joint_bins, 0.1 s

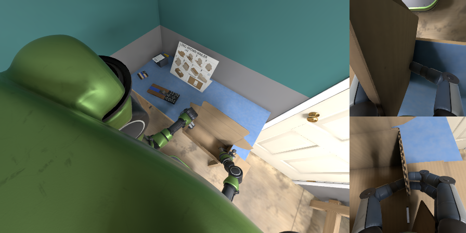R joints 2 -23 96 58 -49 44, 440 -169 878, 67 -4 -74, -5 -100 0, 0, tips 0 -7 127, 12 7 129, -12 8 131. L joints -7 -7 92 -21 -84 -83, 424 173 864, 4 -33 -94, 7 94 -32, 5, tips 0 10 126, 12 -12 130, -12 -12 130. Torso joints 795. Base. Camera 74 36 1779, 34 28 -90, 64 -77 0

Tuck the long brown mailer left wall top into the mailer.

128 128 128 128 128 128 0 128 128 128 128 128 128 128 128 128 128 128 127 128 128 128 4 128 128 128 128 128 128 128 128 128 128 128 128 128
